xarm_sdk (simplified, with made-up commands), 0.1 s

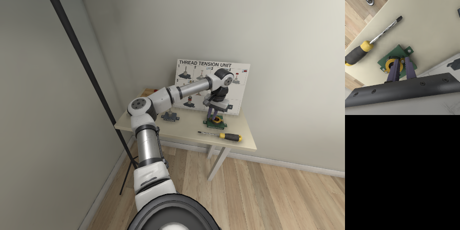R 730 -204 55, 0 0 -100, 58 81 -1, 16. Base. Head 1 42. Camera 253 2 495, 74 2 -67, 2 -100 0
arm.set_servo_cartesian([729.8, -204.4, 54.6, -179.7, -0.1, 144.3])
arm.set_gripper_position(122)
base.move(0.0, 0.0, 0.0)
head.move(1.2, 42.2)

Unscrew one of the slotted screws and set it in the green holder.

arm.set_servo_cartesian([729.7, -204.2, 54.6, -179.7, -0.1, 144.3])
arm.set_gripper_position(0)
base.move(0.1, 0.1, 0.0)
